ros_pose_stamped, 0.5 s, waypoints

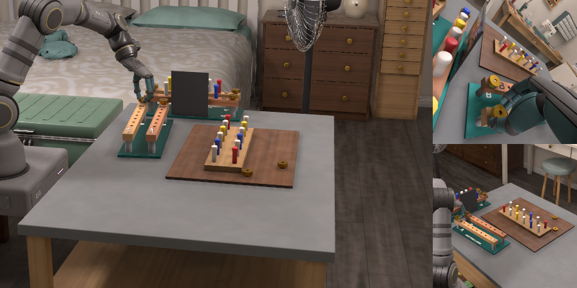R 350 337 82, 0 1 -100, 83 -56 0, 25, tips 15 20 105, 17 58 105, 3 56 105. Base. Camera 835 -1588 662, -13 93 -34, 99 15 2
pose: {position: {x: 0.3499, y: 0.3370, z: 0.0820}, orientation: {x: -0.883, y: -0.469, z: -0.003, w: 0.003}}
gripper: {position: 0.0248}
thumb: {thumb_x: 0.0147, thumb_y: 0.0198, thumb_z: 0.1048}
index: {index_x: 0.0168, index_y: 0.0583, index_z: 0.1049}
middle: {middle_x: 0.0031, middle_y: 0.0561, middle_z: 0.1052}
base: {forward: 0.0000, left: 0.0000, turn_left: 0.000}

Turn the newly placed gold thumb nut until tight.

pose: {position: {x: 0.3478, y: 0.3362, z: 0.0814}, orientation: {x: -0.488, y: -0.873, z: 0.000, w: 0.001}}
gripper: {position: 0.0278}
thumb: {thumb_x: 0.0140, thumb_y: 0.0187, thumb_z: 0.1043}
index: {index_x: 0.0177, index_y: 0.0589, index_z: 0.1049}
middle: {middle_x: 0.0031, middle_y: 0.0594, middle_z: 0.1053}
base: {forward: -0.0001, left: 0.0001, turn_left: 0.000}
